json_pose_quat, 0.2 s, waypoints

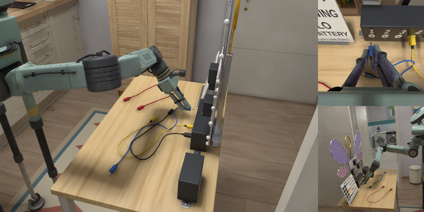R 678 438 62, 58 13 -81, 22 -98 0, 13. Base. Camera 1003 -451 675, -37 74 -55, 89 45 1
{"arm": {"position": [0.678, 0.438, 0.062], "rotation": [0.035, -0.945, -0.103, -0.308], "gripper": 0.013}, "base": [0.000, 0.000, 0.000]}

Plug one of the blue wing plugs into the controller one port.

{"arm": {"position": [0.684, 0.439, 0.062], "gripper": 0.000}}
